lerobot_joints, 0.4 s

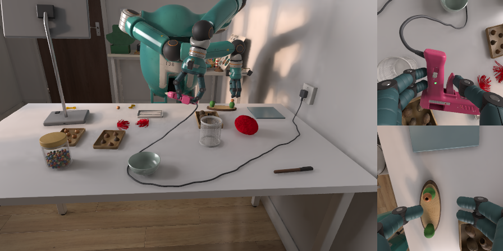R joints 93 -13 -62 62 61 -95 98, 347 251 87, 2 4 -100, 98 -18 1, 48, tips 0 -33 131, 12 32 132, -12 32 132. L joints 128 25 -121 64 -42 49 -74, 601 -47 176, 13 -23 -96, -49 -86 14, 38, tips 0 28 146, 12 -27 146, -12 -27 147. Torso joints 441. Base. Camera 1394 -223 452, -88 21 -43, 21 98 3
{"right_j1.pos": 93.3, "right_j2.pos": -12.7, "right_j3.pos": -62.3, "right_j4.pos": 61.7, "right_j5.pos": 60.6, "right_j6.pos": -94.6, "right_j7.pos": 98.1, "right_grip.pos": 38, "right_thumb_x.pos": 0.0, "right_thumb_y.pos": -33.4, "right_thumb_z.pos": 130.6, "right_index_x.pos": 11.5, "right_index_y.pos": 31.9, "right_index_z.pos": 131.8, "right_middle_x.pos": -11.5, "right_middle_y.pos": 31.7, "right_middle_z.pos": 132.3, "left_j1.pos": 128.2, "left_j2.pos": 25.2, "left_j3.pos": -120.8, "left_j4.pos": 63.6, "left_j5.pos": -42.1, "left_j6.pos": 49.2, "left_j7.pos": -74.2, "left_grip.pos": 30, "left_thumb_x.pos": 0.0, "left_thumb_y.pos": 28.3, "left_thumb_z.pos": 145.7, "left_index_x.pos": 11.5, "left_index_y.pos": -27.2, "left_index_z.pos": 146.3, "left_middle_x.pos": -11.5, "left_middle_y.pos": -27.0, "left_middle_z.pos": 147.0, "t1.pos": 441.2, "forward.pos": 0.0, "left.pos": 0.0, "turn_left.pos": 0.0}

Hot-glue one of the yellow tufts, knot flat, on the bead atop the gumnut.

{"right_j1.pos": 91.1, "right_j2.pos": -9.3, "right_j3.pos": -59.5, "right_j4.pos": 64.4, "right_j5.pos": 55.9, "right_j6.pos": -92.8, "right_j7.pos": 112.0, "right_grip.pos": 39, "right_thumb_x.pos": 0.0, "right_thumb_y.pos": -34.1, "right_thumb_z.pos": 131.4, "right_index_x.pos": 11.5, "right_index_y.pos": 33.0, "right_index_z.pos": 131.7, "right_middle_x.pos": -11.5, "right_middle_y.pos": 32.7, "right_middle_z.pos": 132.5, "left_j1.pos": 128.2, "left_j2.pos": 25.2, "left_j3.pos": -120.8, "left_j4.pos": 63.6, "left_j5.pos": -42.1, "left_j6.pos": 49.3, "left_j7.pos": -74.3, "left_grip.pos": 19, "left_thumb_x.pos": 0.0, "left_thumb_y.pos": 19.2, "left_thumb_z.pos": 143.7, "left_index_x.pos": 11.5, "left_index_y.pos": -23.2, "left_index_z.pos": 146.3, "left_middle_x.pos": -11.5, "left_middle_y.pos": -19.9, "left_middle_z.pos": 145.4, "t1.pos": 441.3, "forward.pos": 0.2, "left.pos": 0.0, "turn_left.pos": 0.0}
